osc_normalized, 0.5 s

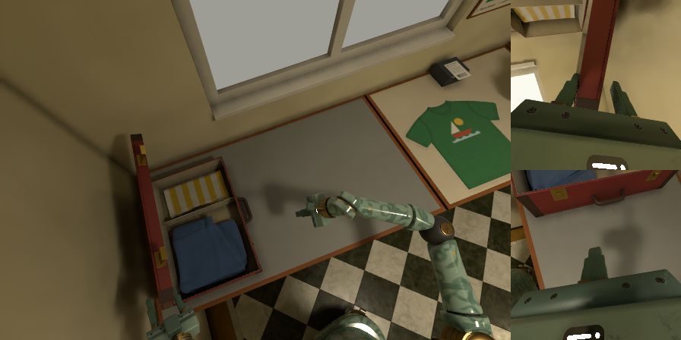R 702 -96 172, 39 50 -77, 91 -34 24, 0. L 684 391 392, 93 10 -35, 6 91 40, 54. Base. Camera 560 114 1110, 38 -16 -91, -53 -84 -7

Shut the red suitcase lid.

[0.000, 0.000, 0.000, 0.000, 0.000, 0.000, 1.00, -0.068, -0.328, -0.140, 0.248, -0.037, -0.105, 0.02, 0.000, 0.000, 0.000]
